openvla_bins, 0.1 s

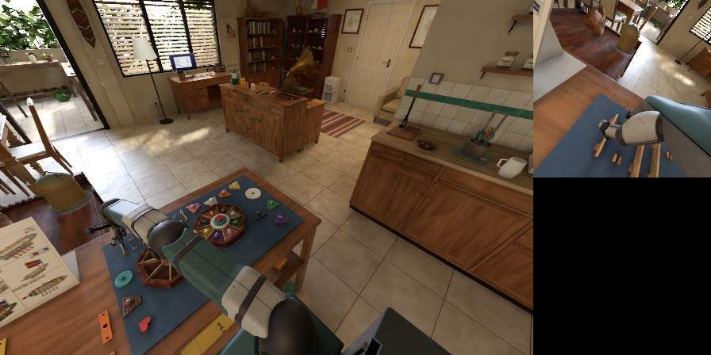R -618 279 844, 2 94 34, -60 -26 76, 0, tips 51 44 118, 20 45 119, 5 40 64. Base. Camera 1650, 0 -79 -61

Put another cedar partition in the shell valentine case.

128 133 132 128 130 129 0 128 128 128 128 128 128 128 128 128 128 128 128
